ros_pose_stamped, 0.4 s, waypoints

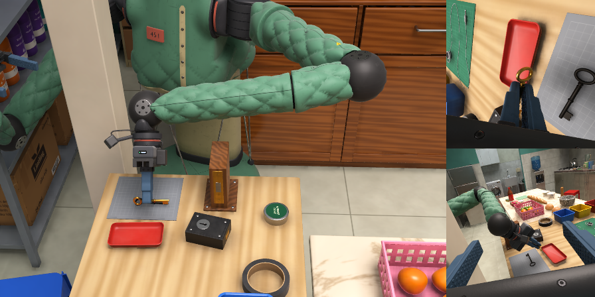R 739 -102 319, 2 100 -8, 100 -1 3, 110. L 778 205 68, 62 19 -76, -73 -22 -65, 5. Camera 1602 700 991, -72 -27 -64, -32 95 -3
right_pose: {position: {x: 0.7390, y: -0.1016, z: 0.3194}, orientation: {x: -0.515, y: -0.524, z: -0.491, w: 0.468}}
right_gripper: {position: 0.1100}
left_pose: {position: {x: 0.7776, y: 0.2051, z: 0.0676}, orientation: {x: -0.752, y: 0.560, z: -0.205, w: 0.280}}
left_gripper: {position: 0.0055}

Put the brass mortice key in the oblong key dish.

right_pose: {position: {x: 0.7394, y: -0.1022, z: 0.3191}, orientation: {x: -0.514, y: -0.524, z: -0.492, w: 0.468}}
left_pose: {position: {x: 0.8372, y: 0.1896, z: 0.0551}, orientation: {x: -0.767, y: 0.557, z: -0.187, w: 0.257}}
left_gripper: {position: 0.0000}
